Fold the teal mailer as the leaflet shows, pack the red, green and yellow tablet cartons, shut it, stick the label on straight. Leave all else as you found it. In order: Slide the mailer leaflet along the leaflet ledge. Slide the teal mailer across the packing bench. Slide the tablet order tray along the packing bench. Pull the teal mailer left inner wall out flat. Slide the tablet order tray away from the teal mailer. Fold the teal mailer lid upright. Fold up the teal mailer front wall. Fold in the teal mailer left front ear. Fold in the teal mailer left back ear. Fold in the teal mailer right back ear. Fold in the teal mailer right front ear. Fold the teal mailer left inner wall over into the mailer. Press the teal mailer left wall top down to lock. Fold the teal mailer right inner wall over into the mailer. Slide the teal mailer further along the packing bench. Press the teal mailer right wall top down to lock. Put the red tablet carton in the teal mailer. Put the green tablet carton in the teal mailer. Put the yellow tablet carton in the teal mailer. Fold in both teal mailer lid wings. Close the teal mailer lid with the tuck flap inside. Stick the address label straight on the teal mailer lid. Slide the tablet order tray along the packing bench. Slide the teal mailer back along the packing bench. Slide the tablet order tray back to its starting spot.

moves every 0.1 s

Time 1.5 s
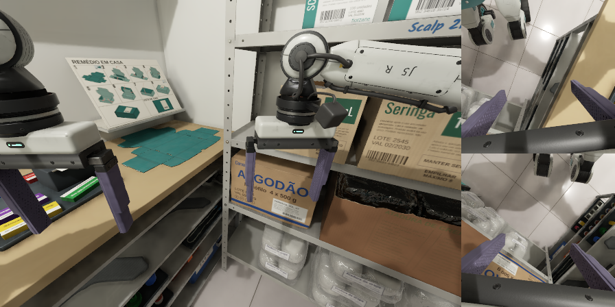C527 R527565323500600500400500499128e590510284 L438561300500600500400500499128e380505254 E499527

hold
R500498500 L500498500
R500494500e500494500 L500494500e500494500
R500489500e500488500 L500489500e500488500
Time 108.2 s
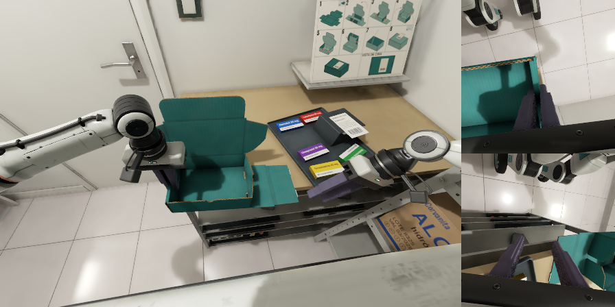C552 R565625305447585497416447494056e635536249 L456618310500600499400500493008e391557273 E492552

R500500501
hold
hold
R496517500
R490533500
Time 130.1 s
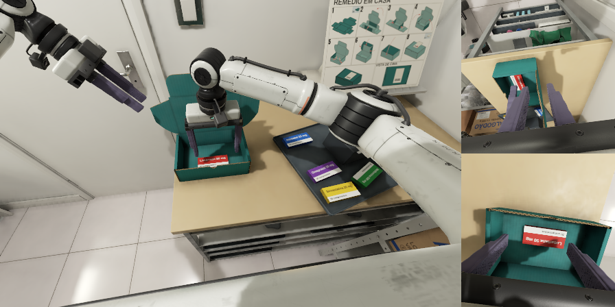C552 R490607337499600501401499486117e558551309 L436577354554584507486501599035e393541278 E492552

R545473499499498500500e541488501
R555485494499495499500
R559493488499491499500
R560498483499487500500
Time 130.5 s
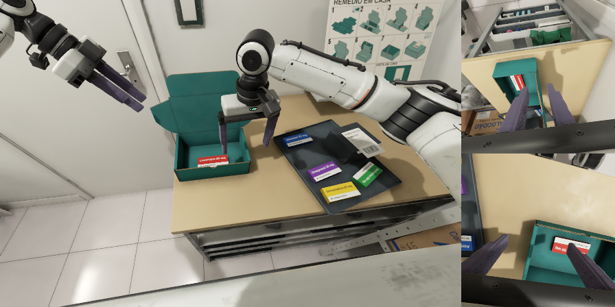C552 R513601333499600500403499476117e579548307 L436577354554584507486501599035e393541278 E492552

R561500480499486500500
R561501480499486499500
R561501482499487499503e555493468
R562500486499490499500
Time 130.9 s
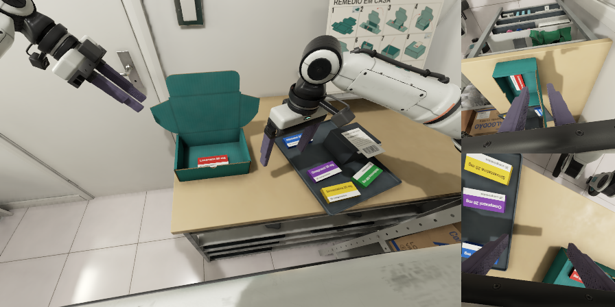C552 R540601325499600500410500457117e605548295 L436577354554584507486501599035e393541278 E492552

R563499491499493499500
R563498495499495499500
R563497497500496500500
R563497498500496500500
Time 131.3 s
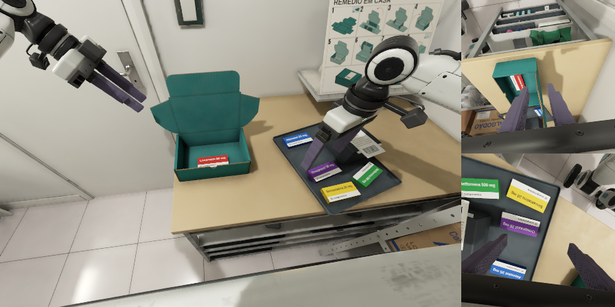C552 R568600323499600500413499450120e623543277 L436577354554584507486501599035e393541278 E492552

R563497498500497499500
R563497498499497499500
R563497498499496499500
R561499498500496500500
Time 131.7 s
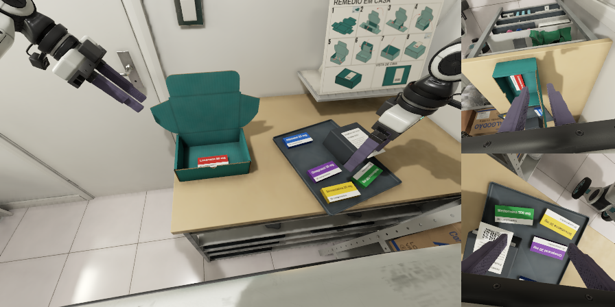C552 R596598322499600499416499445120e633537259 L436577354554584507486501599035e393541278 E492552

R557503499501497499500
R545516499500498499500
R531526499
R516520500500499499500
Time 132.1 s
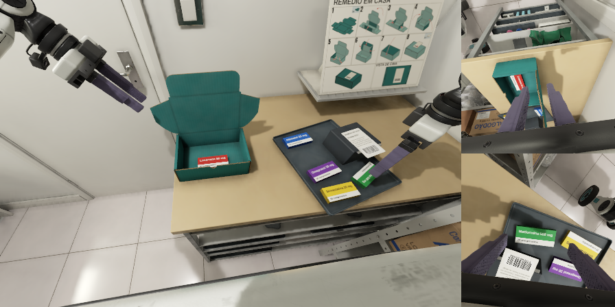C552 R613606322499600499418499443120e635534251 L436577354554584507486501599035e393541278 E492552

R505507500
hold
hold
R500525501
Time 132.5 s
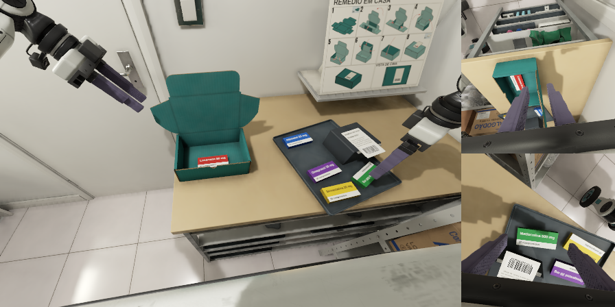C552 R614607322500600500418500443120e635534250 L436577354554584507486501599035e393541278 E492552

R500547501
R499543500
R499526500
R500514500
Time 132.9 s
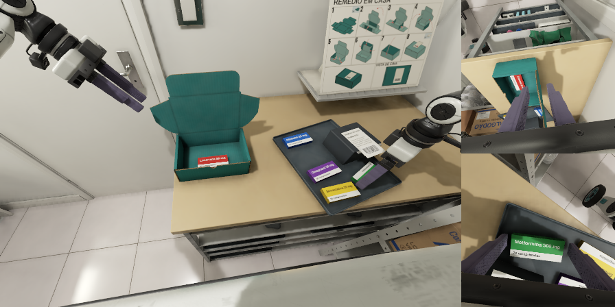C552 R613624322500600500418500443120e635537253 L436577354554584507486501599035e393541278 E492552

R500509499500500500497
R500505500
hold
R500500500
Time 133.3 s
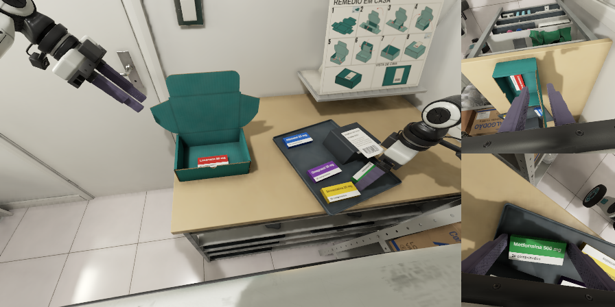C552 R614625322500600499418500443117e635538253 L436577354554584507486501599035e393541278 E492552

hold
R500500500500500500497
hold
R500500500500500500497
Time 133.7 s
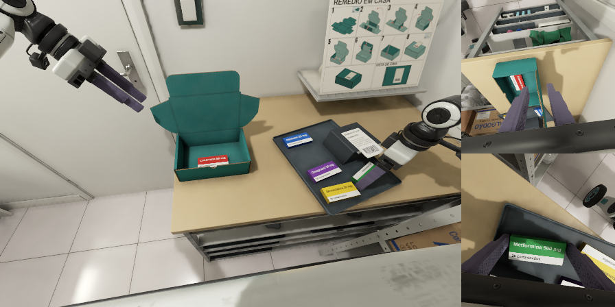C552 R614625322500600499418500443111e635538253 L436577354554584507486501599035e393541278 E492552

hold
R500500500500500500497
hold
R500500500500500500497
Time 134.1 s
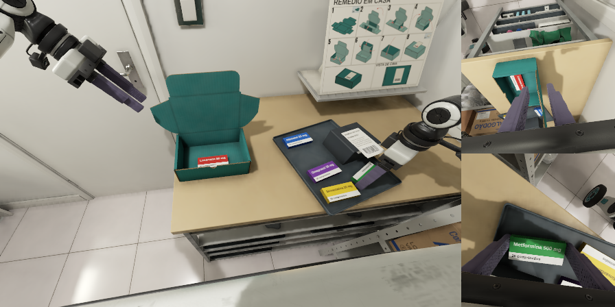C552 R614625322500600500418500443105e635538253 L436577354554584507486501599035e393541278 E492552

hold
R500500500500500500497
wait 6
R500497499
R502482493
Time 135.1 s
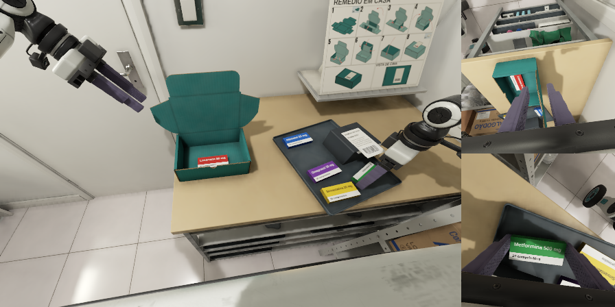C552 R614624321500600499418500443104e635538253 L436577354554584507486501599035e393541278 E492552

R504465489
R504453491
R502451497
R500469500
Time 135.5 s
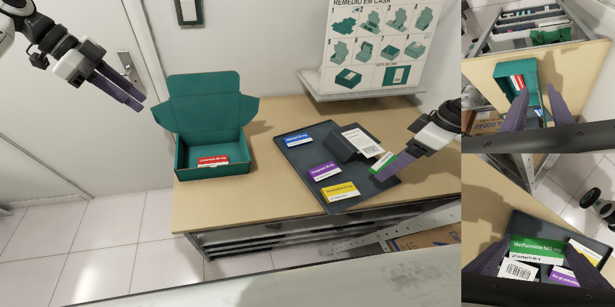C552 R615605319500600500418500443104e636533247 L436577354554584507486501599035e393541278 E492552

R499490500
hold
hold
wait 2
R475499503500502500500
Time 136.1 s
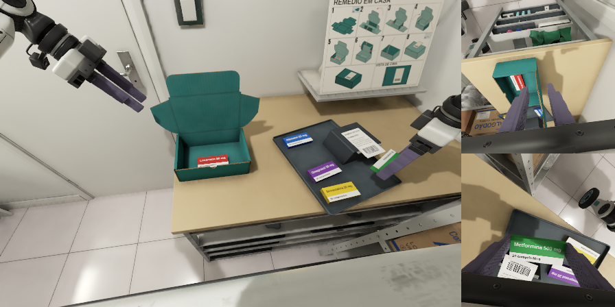C552 R615604319500600500418500443104e636532247 L436577354554584507486501599035e393541278 E492552

R450497506500505500500
R440496507500507500500
R441496506500507500500e490512534
R441497505500507500500e487509536
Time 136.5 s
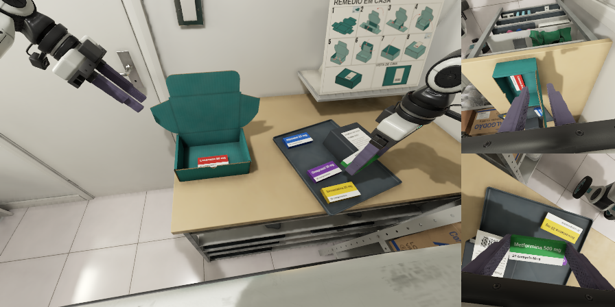C552 R591603321500600500413500451104e633538259 L436577354554584507486501599035e393541278 E492552

R441496507500507500500e483512539
R441497506500507501500
R441497506500507501500
R442497506500506501500
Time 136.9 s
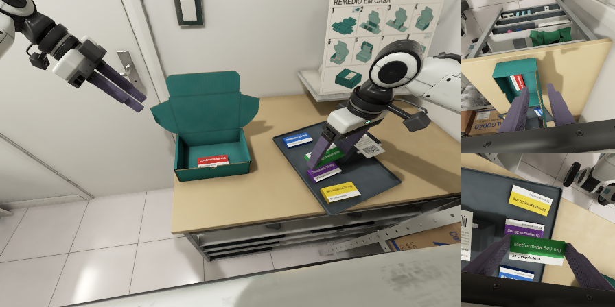C552 R565601324500600500408500460104e623544277 L436577354554584507486501599035e393541278 E492552

R442497507500506501500
R441498508500507500500
R441499508500507500500e457504537
R442500509500507501500
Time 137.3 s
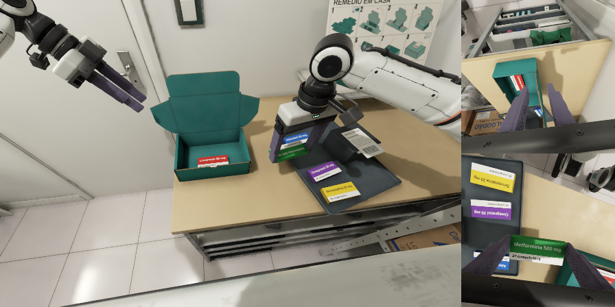C552 R539600327501600500405500469104e605547295 L436577354554584507486501599035e393541278 E492552

R442500510500506501500
R442501511500506500500
R442502511501506500500
R442503510501506501500
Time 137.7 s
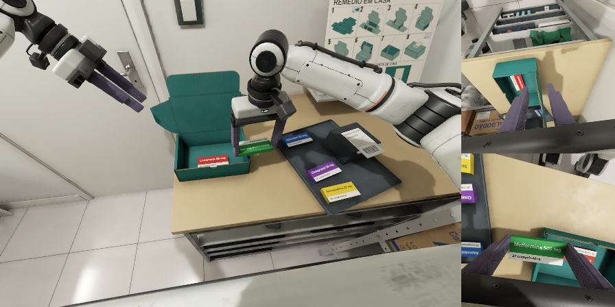C552 R514601332501600499402501479104e582549306 L436577354554584507486501599035e393541278 E492552

R443506509501506501500
R448514506501504501500
R454523503501502501500
R465534501501501501500e470512498
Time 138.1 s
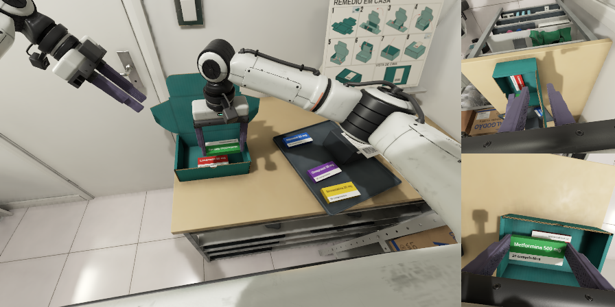C552 R491607334501600499401501485104e560551309 L436577354554584507486501599035e393541278 E492552

R476541500e480515496
R488534499
R497521500
R500510500500500501500
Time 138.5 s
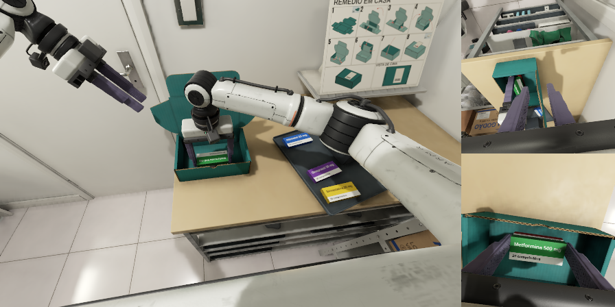C552 R484620334500600500401500486104e554556308 L436577354554584507486501599035e393541278 E492552

R501505501
R500503501
hold
hold
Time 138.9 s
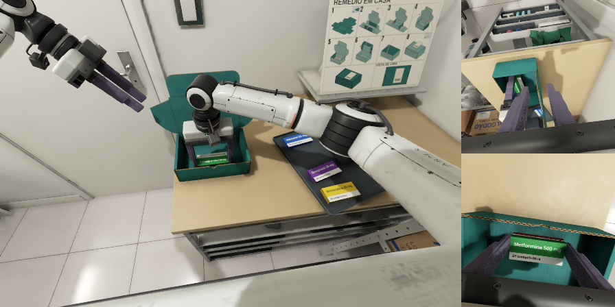C552 R484622334500600500401500486104e554557308 L436577354554584507486501599035e393541278 E492552

hold
hold
R501500500500500500513
hold
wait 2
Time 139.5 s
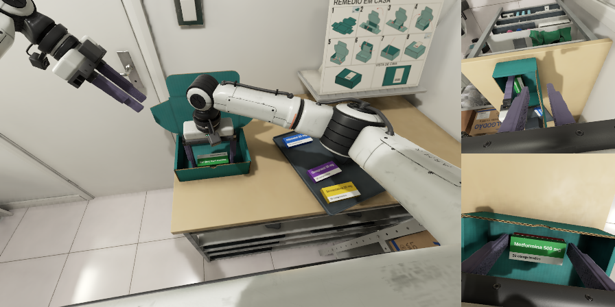C552 R484622334500600500401500486117e555557308 L436577354554584507486501599035e393541278 E492552

hold
hold
R500498500
R500487500
R502475500
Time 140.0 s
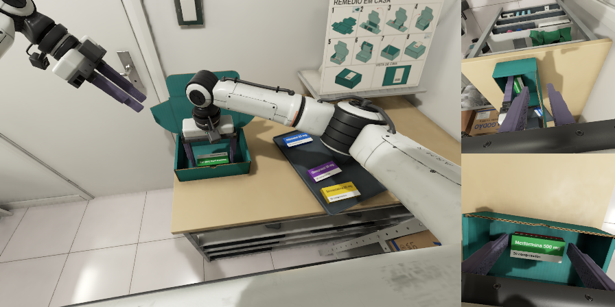C552 R484618334500600500401500486117e555556308 L436577354554584507486501599035e393541278 E492552

R511465502
R523461504
R536468505500497500500
R545479502500492500500e540489500
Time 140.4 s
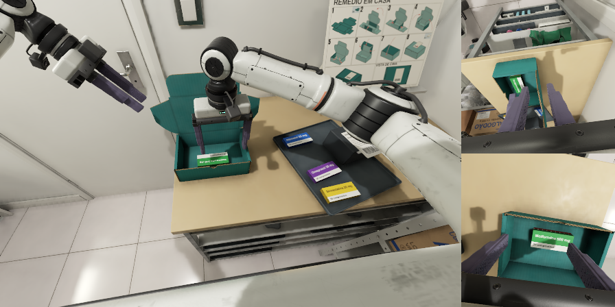C552 R496603336499600500402500483117e564550310 L436577354554584507486501599035e393541278 E492552

R548489496499482500500e544493496
R547495489499473499500e546498491
R546499483500467499500e545498488
R545500480500464500500
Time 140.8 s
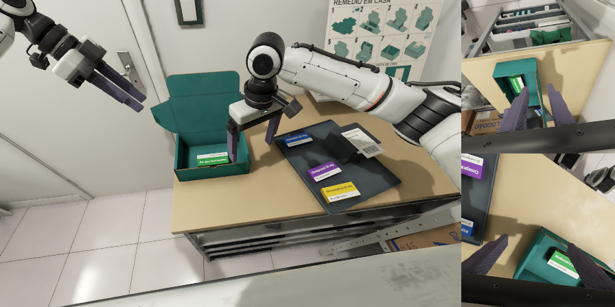C552 R517601330500600501418500443117e584548306 L436577354554584507486501599035e393541278 E492552

R545500479499462500500
R545500479499462499497
R546500479500463499500
R548499479500465499500
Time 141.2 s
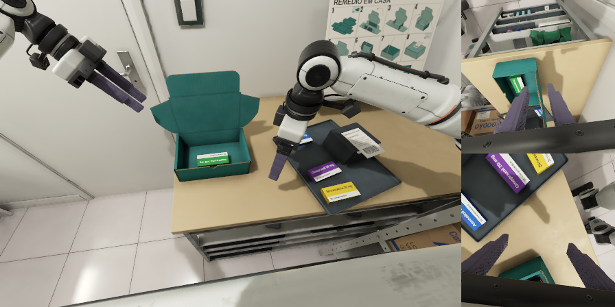C552 R537601321499600501461501408114e604547296 L436577354554584507486501599035e393541278 E492552

R551497480499469499500
R553496481499474500497
R554496481499476500500
R554495482500478499497
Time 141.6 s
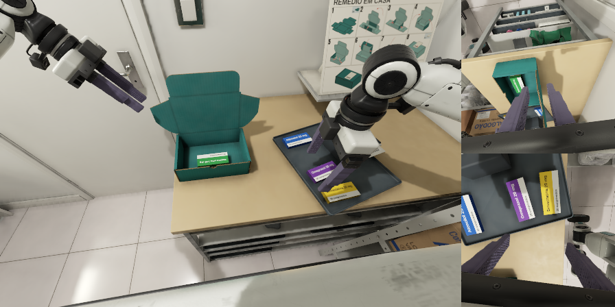C552 R561599312499600500500500400108e623543277 L436577354554584507486501599035e393541278 E492552

R550500483500481499500
R543509485499483499497
R530525490499488500500
R517536495500493500497
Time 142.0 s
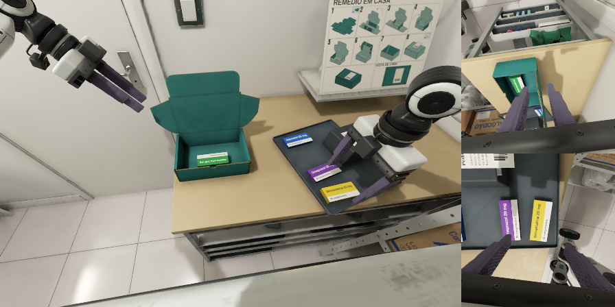C552 R577606307499600500521500402102e633538258 L436577354554584507486501599035e393541278 E492552

R508526498
R502509500500500499497
hold
R500500500500500500497
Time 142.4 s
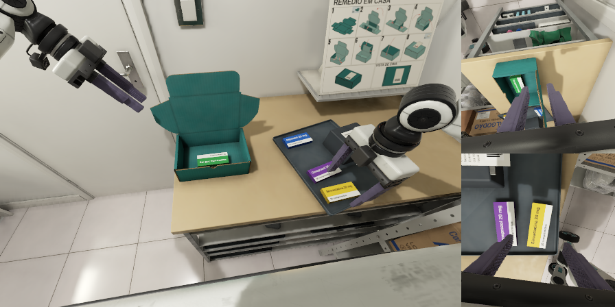C552 R578611307500600500523500403096e634538257 L436577354554584507486501599035e393541278 E492552

R500500500
R500500500500500500497
hold
R500500500500500500497
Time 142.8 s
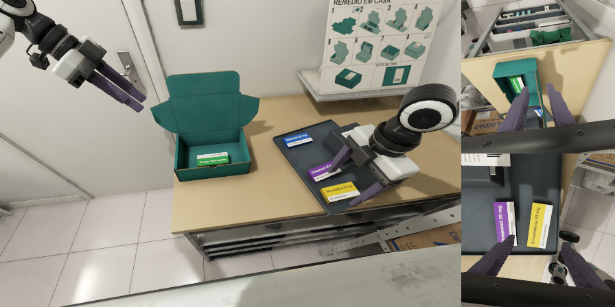C552 R578611307500600500523500403090e634538257 L436577354554584507486501599035e393541278 E492552

hold
R500500500500500500497
hold
R500500500500500500497
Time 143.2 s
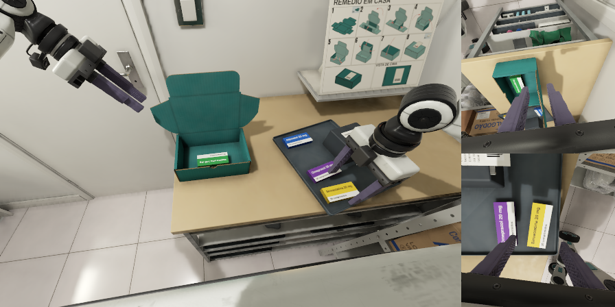C552 R578611307500600500523500403084e634538257 L436577354554584507486501599035e393541278 E492552

hold
R500500500500500500497
hold
R500500500500500500497
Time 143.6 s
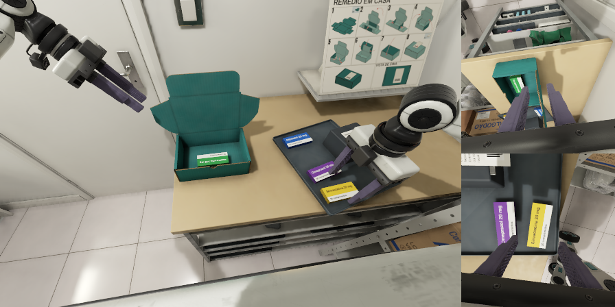C552 R578611307500600500523500403078e634538257 L436577354554584507486501599035e393541278 E492552

hold
R500500500500500500497
hold
R500500500500500500497
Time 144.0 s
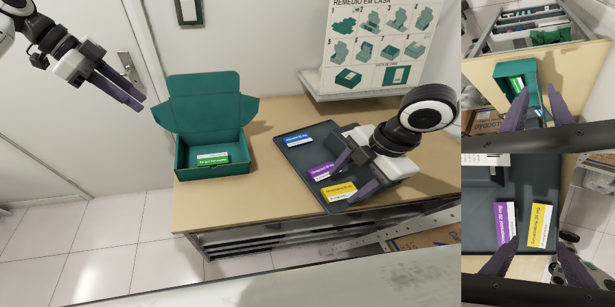C552 R578611307500600500523500403072e634538257 L436577354554584507486501599035e393541278 E492552

hold
R500500500500500500497
hold
R500500500500500500497
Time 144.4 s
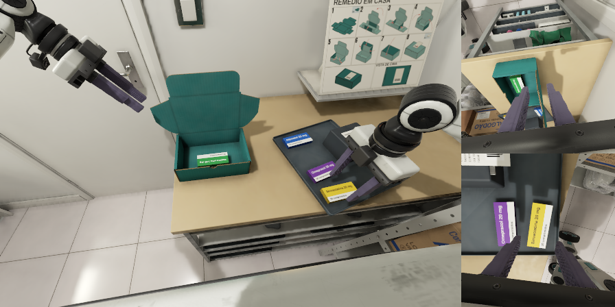C552 R578611307500600500523500403066e634538257 L436577354554584507486501599035e393541278 E492552

hold
R500500500500500500497
hold
R500502500
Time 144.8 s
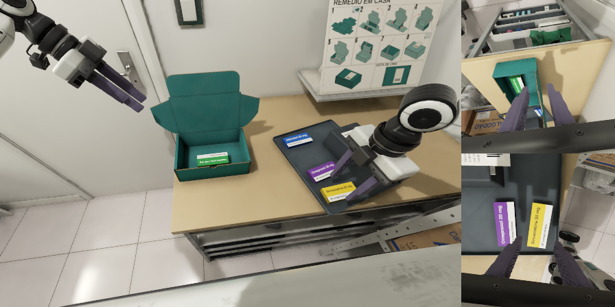C552 R578611307500600500523500403063e634538257 L436577354554584507486501599035e393541278 E492552

R500516500
R500530500
R500529501
R500521500
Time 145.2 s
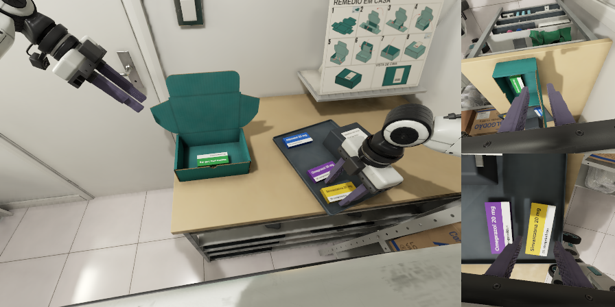C552 R578622307500600500523500403063e633540258 L436577354554584507486501599035e393541278 E492552

R499514500500500500497
R500510500
R500506500
hold
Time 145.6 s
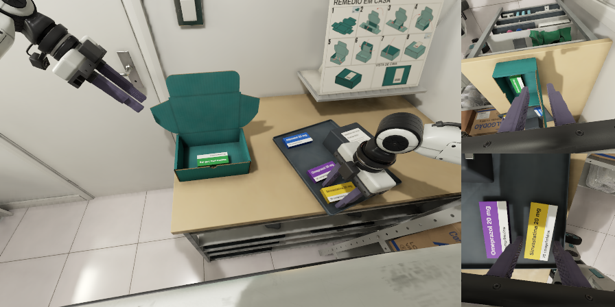C552 R578626307500600500523500403060e633541258 L436577354554584507486501599035e393541278 E492552

hold
R500499500500500500497
hold
R500500500500500500497
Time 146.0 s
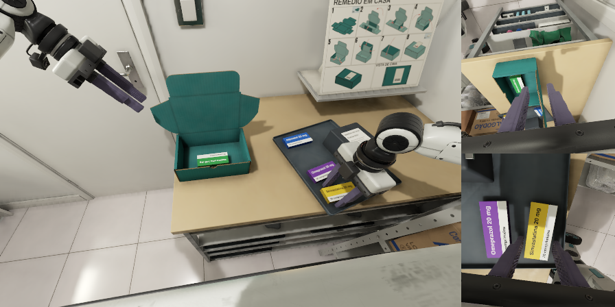C552 R578625307500600500523500403054e633541258 L436577354554584507486501599035e393541278 E492552

R500500500
R500500500500500500497
hold
R500500500500500500497
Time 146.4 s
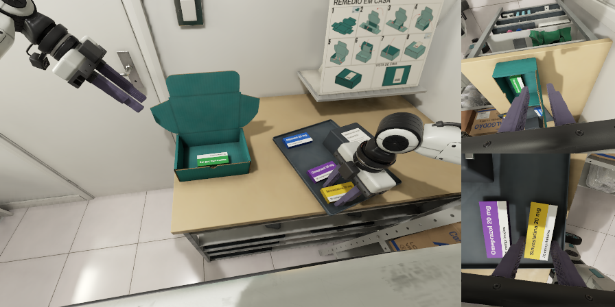C552 R578625307500600500523500403048e633541258 L436577354554584507486501599035e393541278 E492552

hold
R500500500500500500497
hold
R500500500500500500497
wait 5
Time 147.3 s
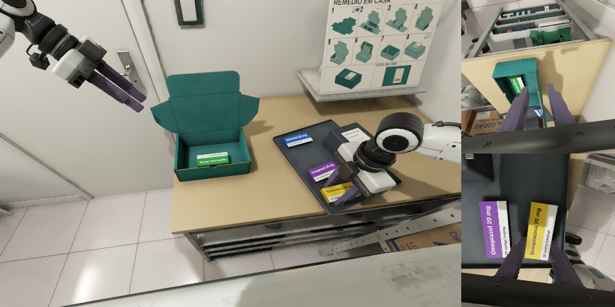C552 R578625307500600500523500403045e633541258 L436577354554584507486501599035e393541278 E492552

R500497500
R500482500
R501466501
R500454500
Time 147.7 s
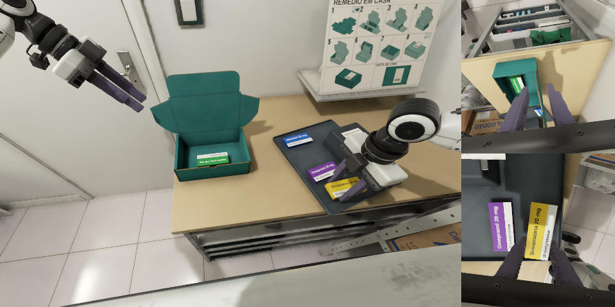C552 R578615307500600500523500403045e633539257 L436577354554584507486501599035e393541278 E492552

R500451499500500500500
R500468500
hold
R500500500
